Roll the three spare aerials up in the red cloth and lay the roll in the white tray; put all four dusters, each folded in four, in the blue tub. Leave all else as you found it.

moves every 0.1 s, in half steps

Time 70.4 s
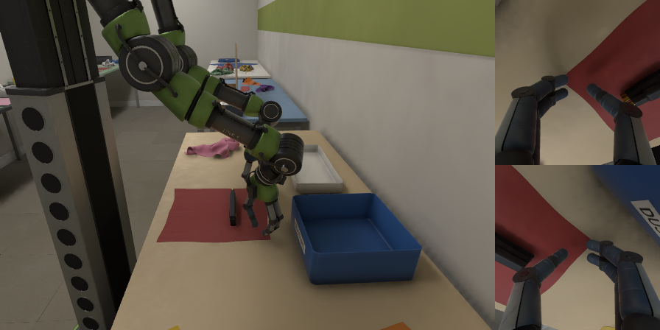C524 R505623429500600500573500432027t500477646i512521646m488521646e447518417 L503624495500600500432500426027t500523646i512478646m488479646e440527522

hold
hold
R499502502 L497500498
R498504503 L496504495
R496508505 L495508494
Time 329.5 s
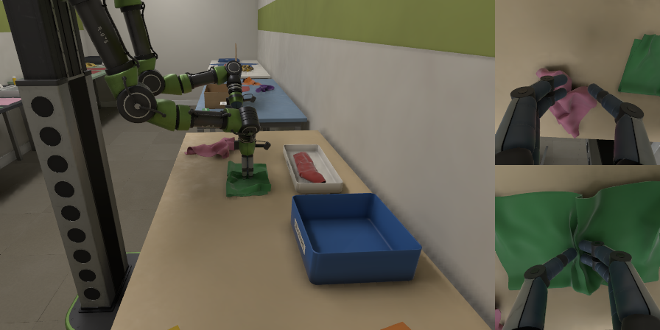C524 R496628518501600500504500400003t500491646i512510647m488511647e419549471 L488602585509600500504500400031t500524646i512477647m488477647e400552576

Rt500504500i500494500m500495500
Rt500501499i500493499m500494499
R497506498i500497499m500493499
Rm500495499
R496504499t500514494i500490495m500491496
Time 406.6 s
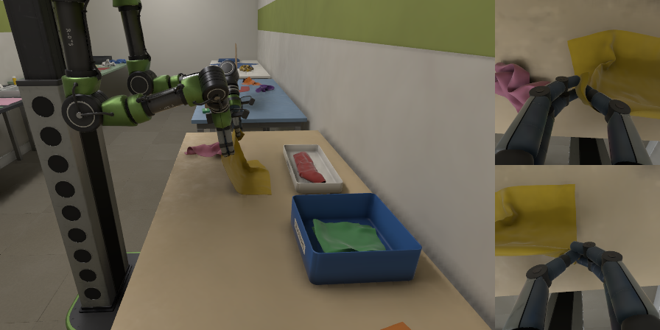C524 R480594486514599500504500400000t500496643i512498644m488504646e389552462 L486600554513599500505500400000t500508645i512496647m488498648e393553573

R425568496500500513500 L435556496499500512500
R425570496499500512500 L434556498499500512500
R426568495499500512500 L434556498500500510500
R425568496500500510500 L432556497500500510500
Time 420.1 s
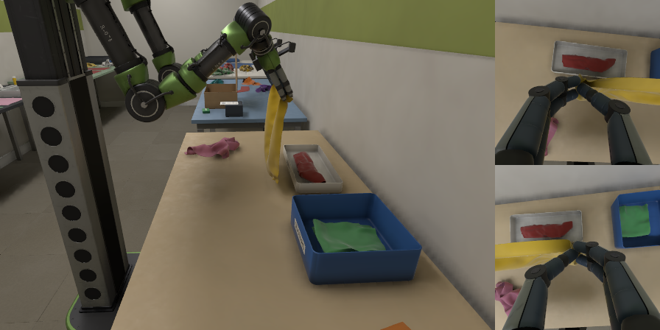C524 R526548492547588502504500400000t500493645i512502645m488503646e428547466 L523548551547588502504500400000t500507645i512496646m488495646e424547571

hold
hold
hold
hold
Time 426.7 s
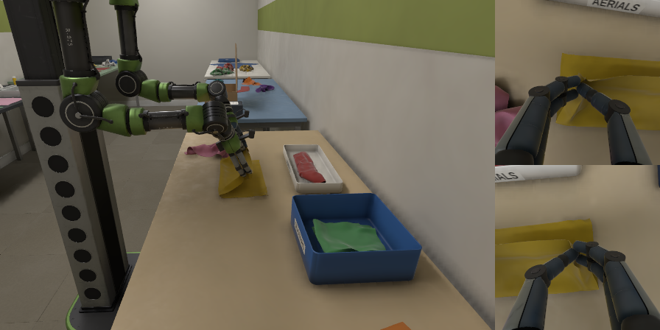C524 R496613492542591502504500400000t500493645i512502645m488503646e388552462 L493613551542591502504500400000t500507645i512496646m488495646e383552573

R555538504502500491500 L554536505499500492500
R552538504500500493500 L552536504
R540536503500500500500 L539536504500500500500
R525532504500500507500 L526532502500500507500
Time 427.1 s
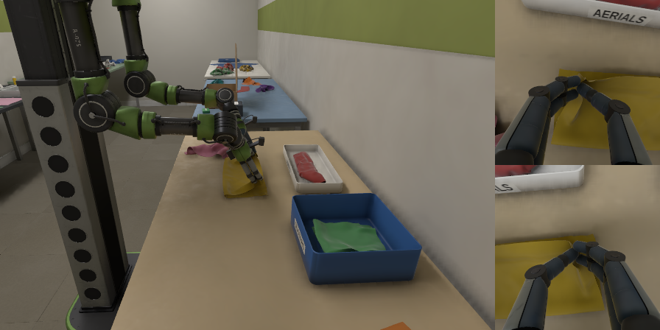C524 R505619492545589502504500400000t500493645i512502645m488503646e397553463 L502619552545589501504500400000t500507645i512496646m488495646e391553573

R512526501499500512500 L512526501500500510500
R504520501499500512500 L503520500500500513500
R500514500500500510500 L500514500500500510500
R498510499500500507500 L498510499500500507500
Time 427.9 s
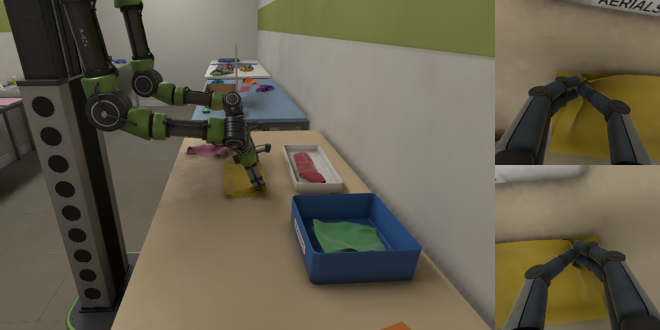C524 R507624492538593501504500400000t500493645i512502645m488503646e403552463 L503624552538593501504500400000t500507645i512496646m488495646e398552572

hold
R500498497t500523486i500485491m500483490 L498498503t500477486i500517490m500517491
R499498494t500508494i500499497m500497496 L498498506t500492494i500503496m500503496
R499498492t500490500i500515501m500514500 L498498509t500510500i500487500m500488500
R499500492t500483501i500517501m500519501 L498500509t500517501i500482501m500482501
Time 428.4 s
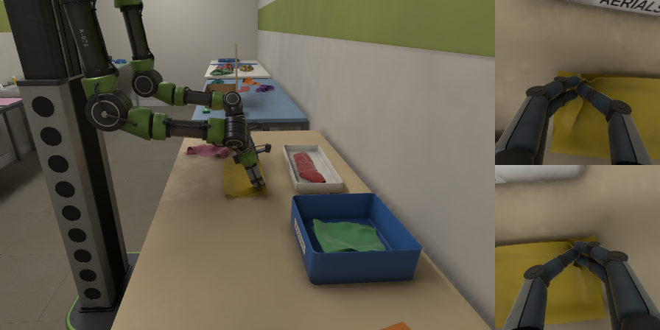C524 R507624492537593502504500400000t500492643i512505644m488506645e403552463 L503624552537593502504500400000t500508643i512494645m488493645e398552573

R499500492t500480502i500521502m500520502 Lt500519502i500480502m500481502
R498500493t500488501i500512501m500512501 L498500506t500511501i500489501m500489501
R498498493t500496500i500506500m500504500 L497498508t500503500i500496500m500496500
R498498493t500501500i500501500 L498498509
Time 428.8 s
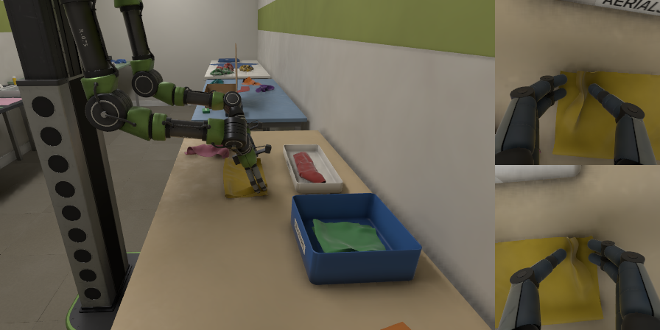C524 R507625491537593502504500400032t500475645i512524646m488524646e403552463 L503624553538593502504500400032t500525645i512476647m488476646e398552573

Lm500501500
hold
hold
hold
R498490499499500502500 L497490500499500502500
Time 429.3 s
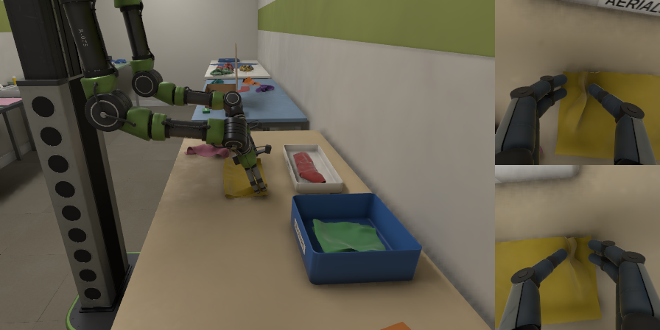C524 R507624490537593502504500400030t500476645i512524646m488524646e403552463 L503624554537593502504500400031t500524645i512477646m488477646e398552573

R496482499499500504500 L496480502499500504500
R493468500500500507500 L494466505500500507500
R488458503499500512500i500499500 L492456511500500513500
R483456520499500514500 L486448525499500514500
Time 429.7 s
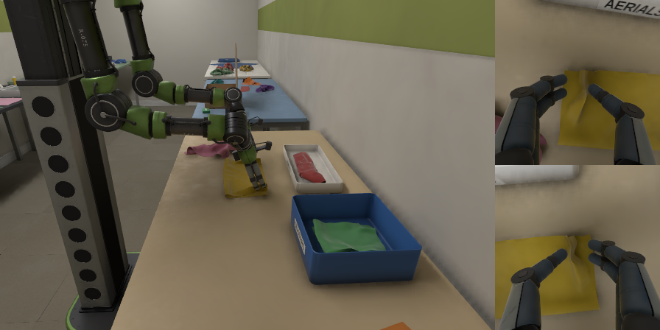C524 R506620490534594501504500400030t500476645i512523646m488524646e403552463 L503620555534594501504500400031t500524645i512477646m488477646e398552573

R477460538498500519500 L481446538500500517500
R474466558500500520500 L476444555500500517500
R470472570500500523500 L473444565500500520500
R467476578500500523500 L470446573500500520500
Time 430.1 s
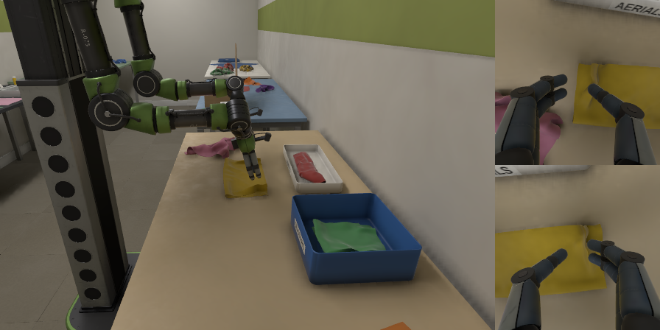C524 R502615498524597501504500400030t500476645i512523646m488524646e405552464 L499611563525597501504500400031t500524645i512477646m488477646e398552573

R467484580499500524500 L469450574500500517500
R470498580498500523500 L467458578501500516500
R471512578499500522500 L465464579500500513500
R473522572500500520500 L467470578500500513500
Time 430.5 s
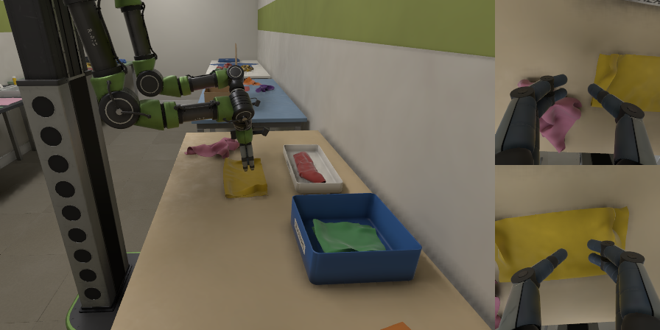C524 R497614511511599500504499400030t500476645i512523646m488524646e409552467 L494604575516599500504500400031t500524645i512477646m488477646e400552575

R476526565501500518500 L470476570500500510500
R481528551501500516500 L474480558501500508500
R487530538502500511500 L478484549500500507500
R492528521 L482486537501500506500
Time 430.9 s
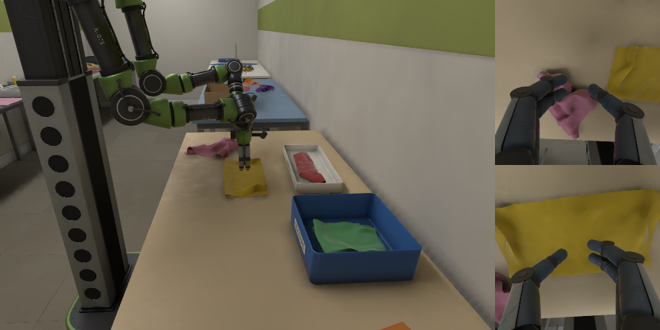C524 R493619520501600500504499400030t500476645i512523646m488524646e414550470 L490601586511599500504500400031t500524645i512477646m488477646e401552576

R496524509 L487490528
L491492516
R498508499500500500500
hold
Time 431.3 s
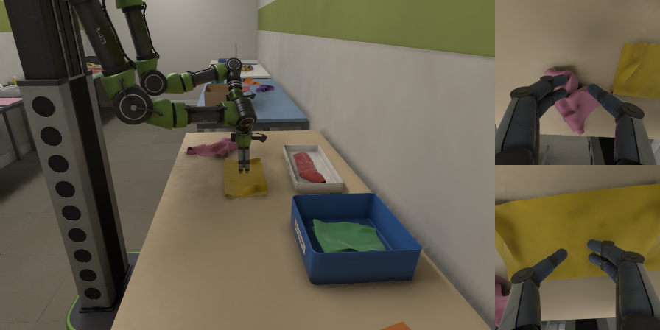C524 R493622522500600500504500400030t500476645i512523646m488524646e415550471 L488599590509600500504500400031t500524645i512477646m488477646e401552577

hold
R498498499
hold
hold
R498510499
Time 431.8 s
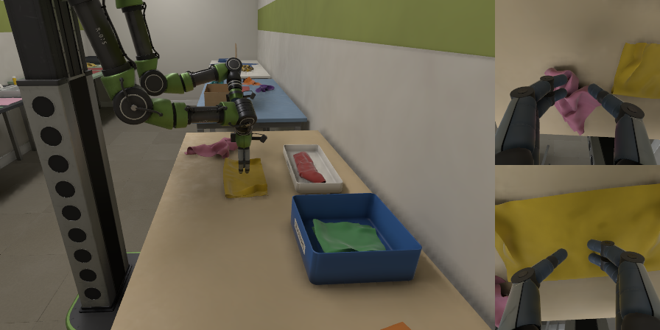C524 R493622522500600500504500400030t500476645i512523646m488524646e415550471 L488599590509600500504500400031t500524645i512477646m488477646e401552577

R498520499
R498528499
R498528499
hold
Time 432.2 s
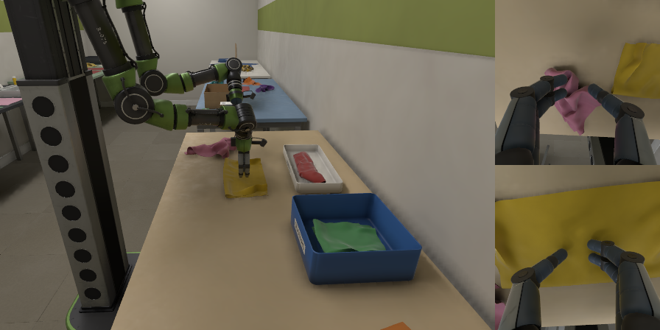C524 R493626522500600500504500400030t500476645i512523646m488524646e416550471 L488599590509600500504500400031t500524645i512477646m488477646e401552577

hold
R498502499
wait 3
R498500499
R498502499
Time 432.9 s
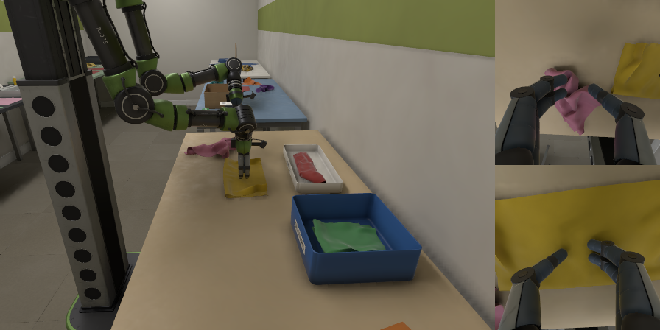C524 R493627522500600500504500400030t500476645i512523646m488524646e416550471 L488599590509600500504500400031t500524645i512477646m488477646e401552577

R498504499
R498506499
R498508499
R498508499
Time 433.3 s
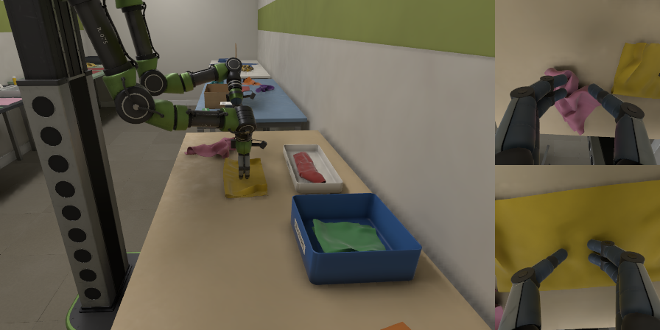C524 R493628522500600500504500400029t500476645i512523646m488523646e417550471 L488599590509600500504500400031t500524645i512477646m488477646e401552577

hold
hold
Rt500499501i500501501
Rm500500501
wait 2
Rt500503501i500497501m500496501
Rt500505500i500495500m500495500
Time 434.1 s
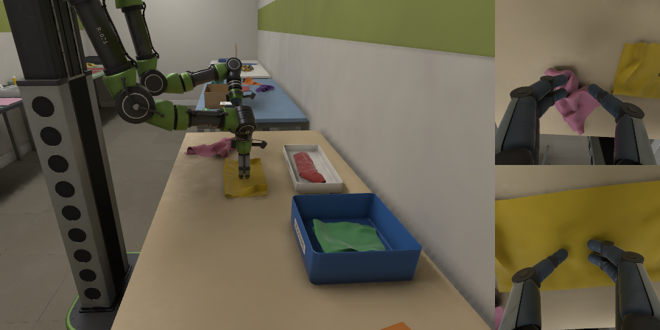C524 R493628522500600500504500400028t500477646i512522647m488523647e417550472 L488599590509600500504500400031t500524645i512477646m488477646e401552577

R497506498t500505500m500495500
Rt500506500i500495500m500494500
R494504498t500505500i500495500m500495500
Rt500505500i500495500m500495500
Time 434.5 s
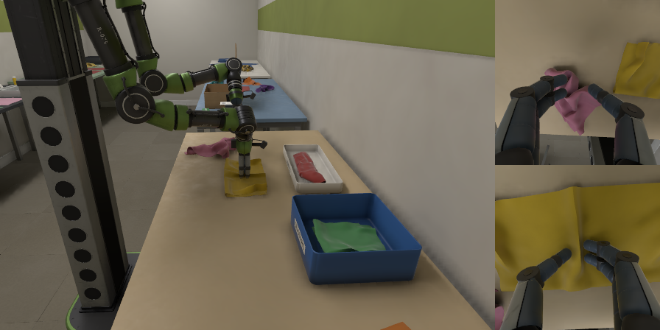C524 R493628522500600500504500400016t500483646i512517647m488516647e417550472 L488599590509600500504500400031t500524645i512477646m488477646e401552577

Rt500505500i500495500m500495500
Rt500505500i500495500m500495500
Rt500505500i500495500m500495500
R497506498t500505500i500495500m500495500
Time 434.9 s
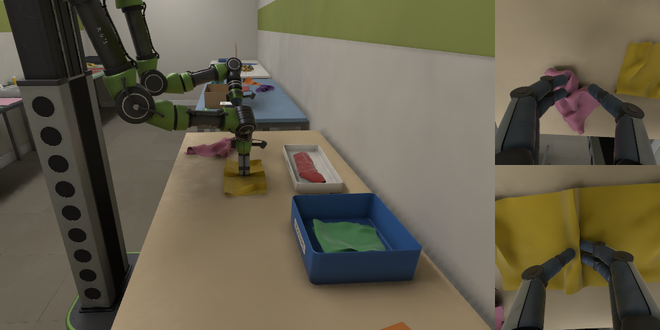C524 R493628522500600500504500400005t500489645i512511647m488511647e417550472 L488599590509600500504500400031t500524645i512477646m488477646e401552577

Rt500505500i500495500m500495500
Rt500501500i500495500m500495500
Ri500494500m500499500
R497506498t500500499i500493499m500499499
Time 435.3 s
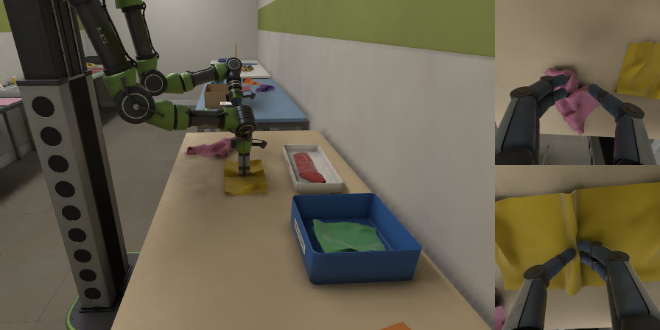C524 R493628522500600500504500400003t500489646i512508647m488510647e417550472 L488599590509600500504500400031t500524645i512477646m488477646e401552577

Ri500493499
R497504498t500502499i500498499m500498499
Rt500513495i500491496m500490497
Rt500522488i500484491m500483492
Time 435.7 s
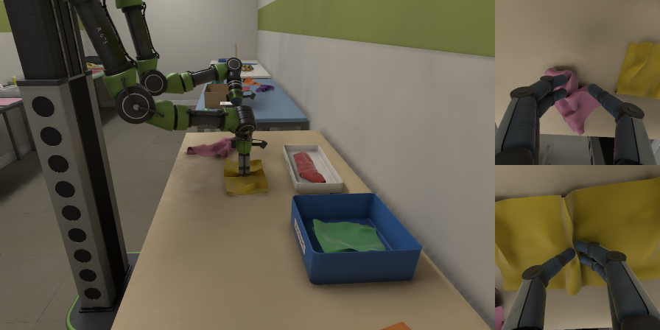C524 R493628522500600500504500400001t500489646i512505647m488509646e417550472 L488599590509600500504500400031t500524645i512477646m488477646e401552577

R497504498t500528483i500479488m500478489
hold
R496504499
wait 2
R497498498
R497490498
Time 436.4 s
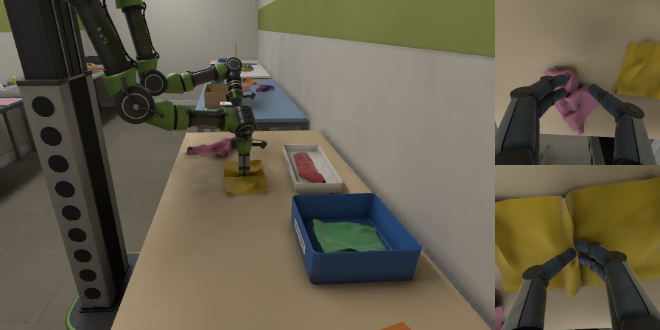C524 R493628522500600500504500400000t500490645i512505647m488507646e417550472 L488599590509600500504500400031t500524645i512477646m488477646e401552577

R497478498
R496466499
R497454500
R497446498
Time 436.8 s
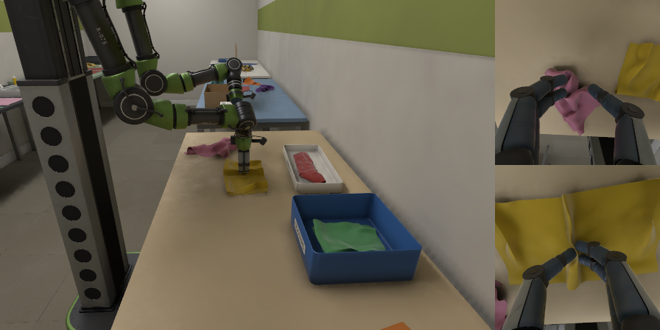C524 R493623522500600500504500400000t500490645i512505646m488507646e415550471 L488599590509600500504500400031t500524645i512477646m488477646e401552577

R498438499
R497432498
R498428499
R498428499
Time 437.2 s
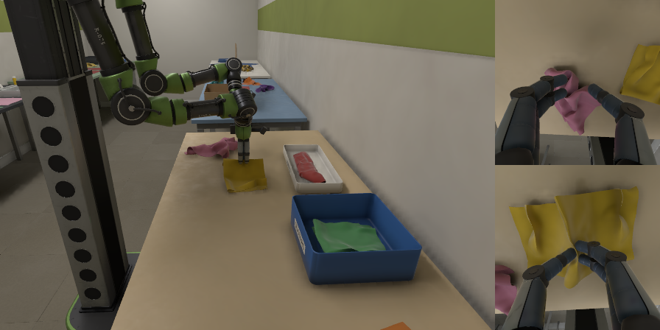C524 R493613522500600500504500400000t500490645i512505646m488507646e414551470 L488599590509600500504500400031t500524645i512477646m488477646e401552577

R498428499
R498428499
R498426499
R498426499
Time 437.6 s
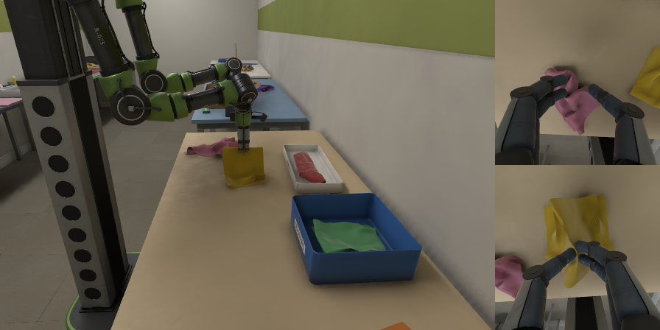C524 R493601522500600500504500400000t500490645i512505646m488507646e414551470 L488599590509600500504500400031t500524645i512477646m488477646e401552577

R502428501
R508430503
R520436507
R532440511
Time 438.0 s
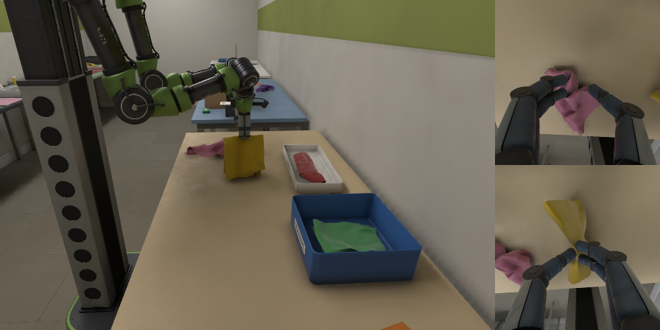C524 R494590522500600500504500400000t500490645i512505646m488507646e417550471 L488599590509600500504500400031t500524645i512477646m488477646e401552577

R542444514
R545448517
R548452519
R551458519
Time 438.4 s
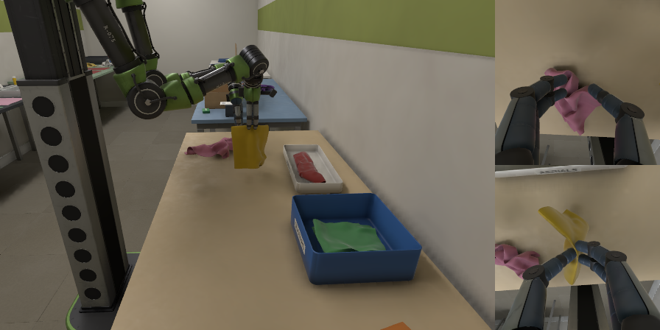C524 R502581525500600500504500400000t500490645i512505646m488507646e425547475 L488599590509600500504500400031t500524645i512477646m488477646e401552577

R556468522
R560480523
R562490524
R562494527
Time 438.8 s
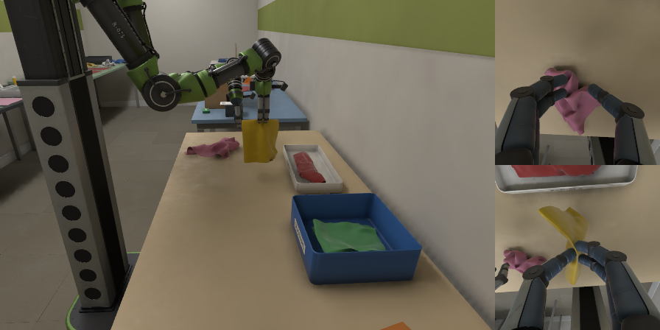C524 R511577529500600500504500400000t500490645i512505646m488507646e435542479 L488599590509600500504500400031t500524645i512477646m488477646e401552577

R559496525
R552498521
R544498518
R536498515
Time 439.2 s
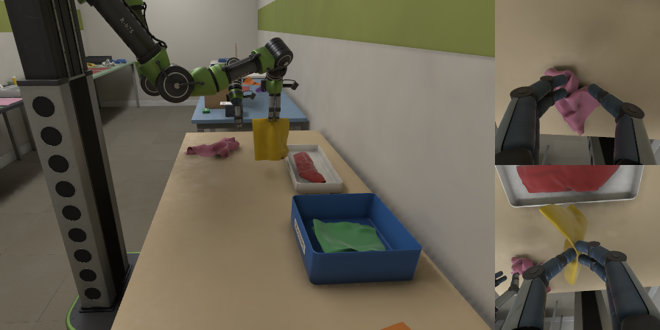C524 R521577533500600500504500400000t500490645i512505646m488507646e443537482 L488599590509600500504500400031t500524645i512477646m488477646e401552577

R527498510
R520498507
R512498504
hold
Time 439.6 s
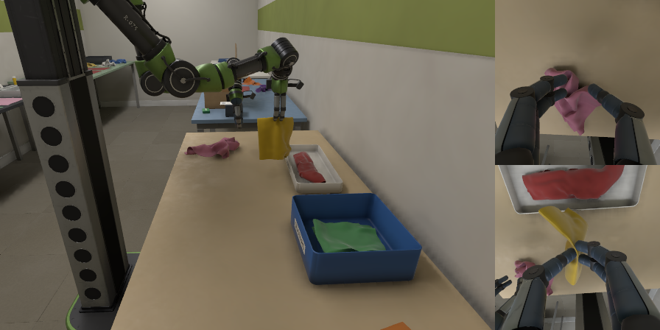C524 R525577535500600500504500400000t500490645i512505646m488507646e447534484 L488599590509600500504500400031t500524645i512477646m488477646e401552577

hold
hold
R497498498
hold
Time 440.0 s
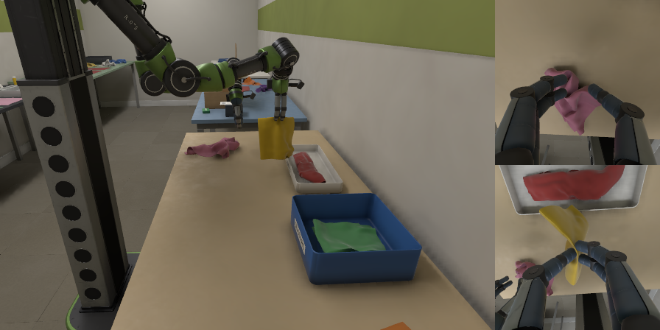C524 R525577535500600500504500400000t500490645i512505646m488507646e447534484 L488599590509600500504500400031t500524645i512477646m488477646e401552577

hold
hold
hold
hold
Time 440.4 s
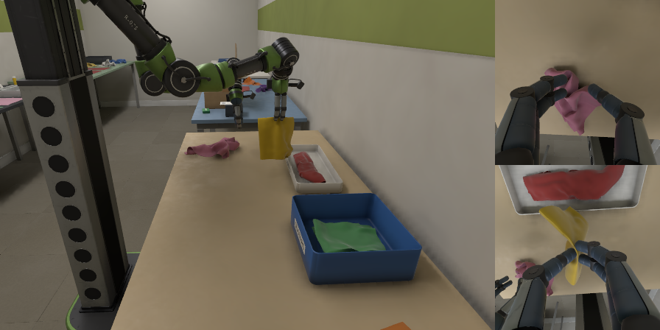C524 R525577535500600500504500400000t500490645i512505646m488507646e447534484 L488599590509600500504500400031t500524645i512477646m488477646e401552577

B502494500
B506485500
B511473500
L502498491502500501500 B514463500
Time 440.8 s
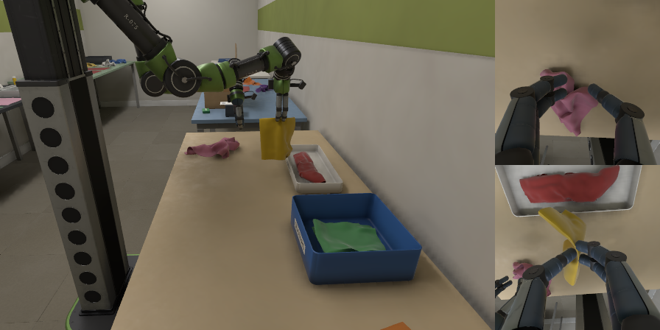C524 R527577530500600499504499400000t500490645i512505646m488507646e450534478 L490599585509600500504499400031t500524645i512477646m488477646e404552571

B517454500
B520447499
B523442499
B524440500
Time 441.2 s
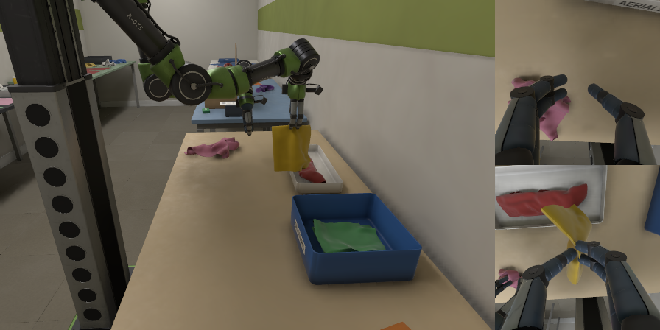C524 R537577506500600500504500400000t500490645i512505646m488507646e459534456 L500599562509600500504500400031t500524645i512477646m488477646e414552549

B524440500
B523441500
B521444500
B519449500
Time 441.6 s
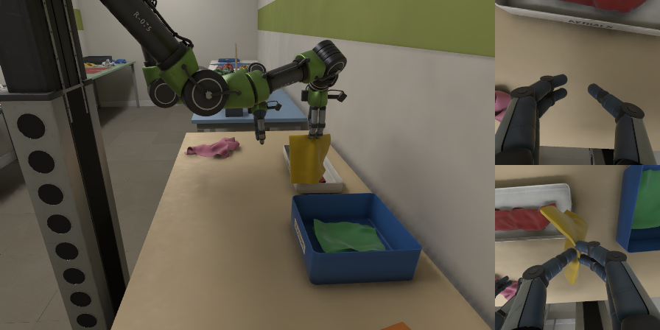C524 R549577481500600500504500400000t500490645i512505646m488507646e470534431 L511599536509600500504500400031t500524645i512477646m488477646e425552524

L496498499 B517456499
B514464500
B510474500
B506486500
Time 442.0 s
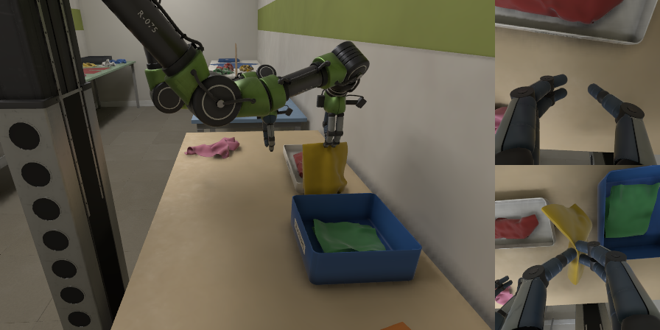C524 R556577464500600500504500400000t500490645i512505646m488507646e477534415 L518599519509600501504501400031t500524645i512477646m488477646e431552507

hold
hold
hold
hold
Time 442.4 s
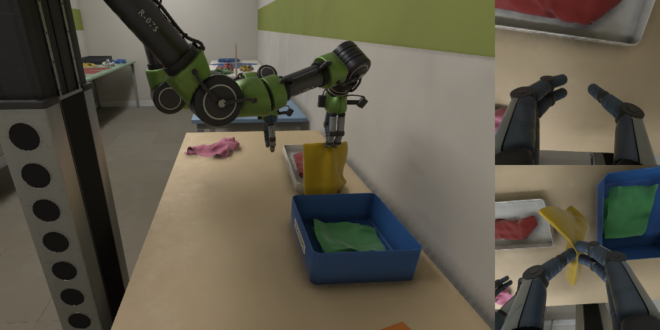C524 R556577465500600500504500400000t500490645i512505646m488507646e477534414 L518599520509600500504500400031t500524645i512477646m488477646e432552507

hold
hold
hold
hold
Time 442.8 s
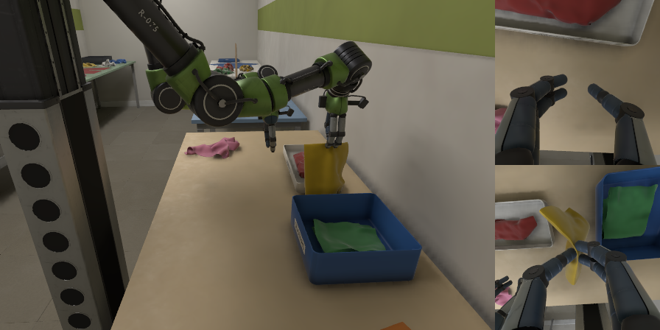C524 R556577464500600500504500400000t500490645i512505646m488507646e478534414 L519599519509600500504500400031t500524645i512477646m488477646e432552507

hold
hold
hold
hold
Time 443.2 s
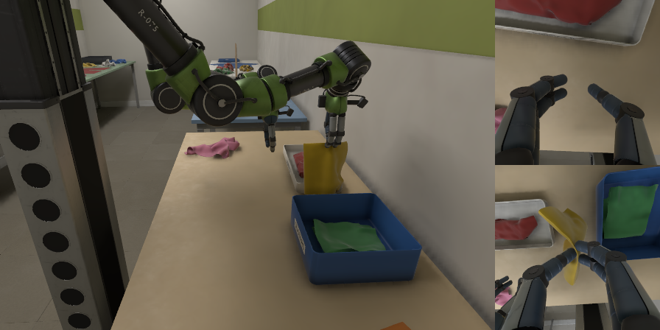C524 R556577464500600500504500400000t500490645i512505646m488507646e477534414 L518599520509600500504500400031t500524645i512477646m488477646e432552507

hold
hold
hold
hold
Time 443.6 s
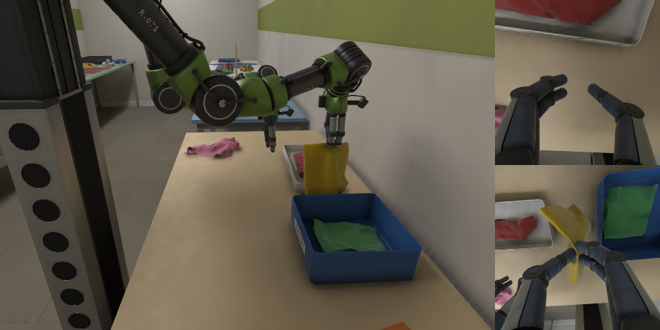C524 R556577464500600500504500400000t500490645i512505646m488507646e477534414 L519599519509600500504500400031t500524645i512477646m488477646e432552507

hold
hold
hold
hold
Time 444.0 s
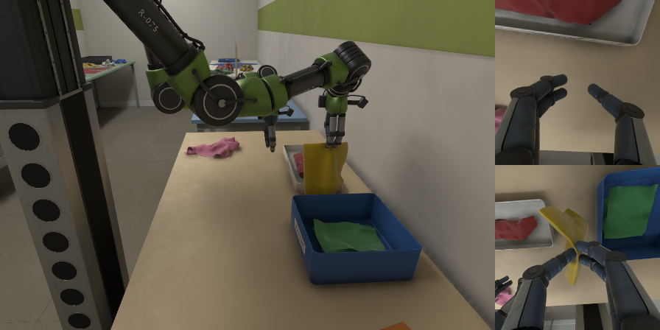C524 R556577464500600500504500400000t500490645i512505646m488507646e477534414 L519599519509600500504500400031t500524645i512477646m488477646e432552507

hold
hold
hold
hold
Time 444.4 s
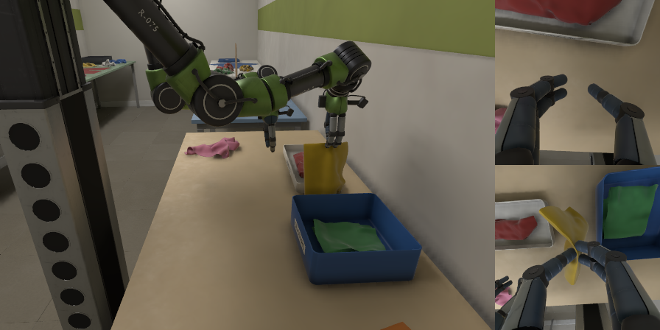C524 R556577464500600500504500400000t500490645i512505646m488507646e477534414 L519599519509600500504500400031t500524645i512477646m488477646e432552507

hold
hold
R498502493
R497504488
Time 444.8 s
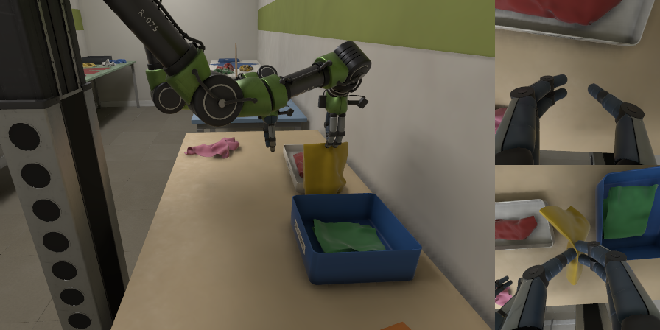C524 R556577464500600500504500400000t500490645i512505646m488507646e477534414 L519599519509600500504500400031t500524645i512477646m488477646e432552507

R496510479
R495512474
R494518468
R493520462
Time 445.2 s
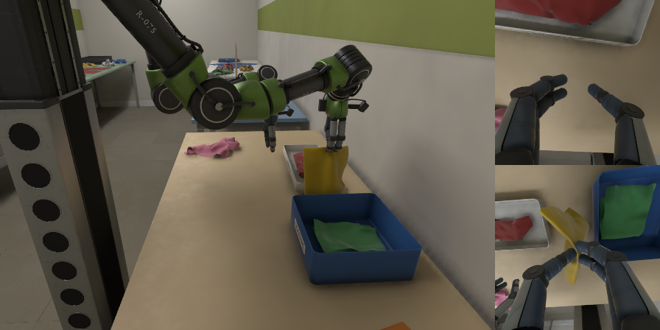C524 R556579461500600500504500400000t500490645i512505646m488507646e476536412 L519599519509600500504500400031t500524645i512477646m488477646e432552507

R494524455
R493528452
R493528450
R493530450
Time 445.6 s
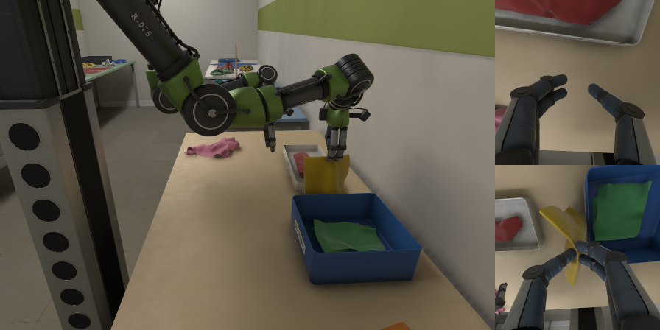C524 R555584453500600500504500400000t500490645i512505646m488507646e474538408 L519599519509600500504500400031t500524645i512477646m488477646e432552507

R494530448
R496530449
R496530449
R496532449
